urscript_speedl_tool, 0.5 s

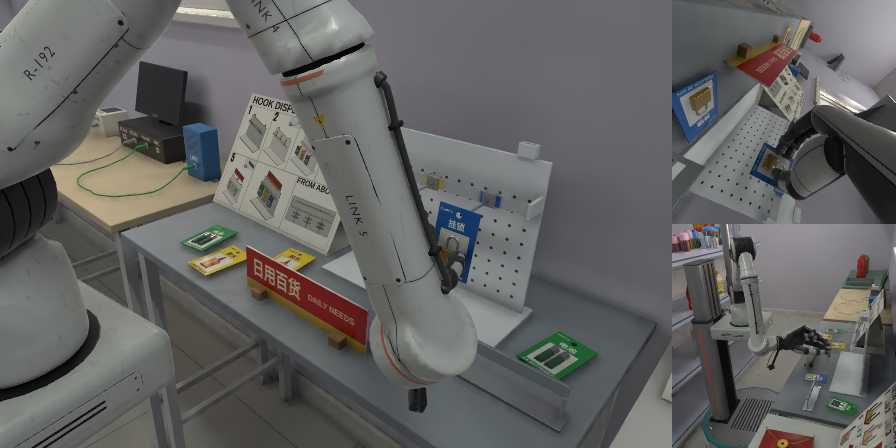R 163 373 685, 68 16 72, -72 -4 69, 26, tips 21 43 176, 33 88 177, 9 93 177, -14 61 80, -31 59 73. Base. Camera 542, 1 43 90, 100 -1 0

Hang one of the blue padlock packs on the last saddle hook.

speedl(in_tool([0.001, -0.002, 0.034, 0.00, -0.02, -0.01]), a=5)
rq_move(233)
set_thumb([0.000, 0.000, 0.000])
set_index([0.000, 0.000, 0.000])
set_middle([0.000, 0.000, 0.000])
set_ring([0.000, 0.000, 0.000])
set_little([0.000, 0.000, 0.000])
set_base([0.000, 0.000, 0.000])
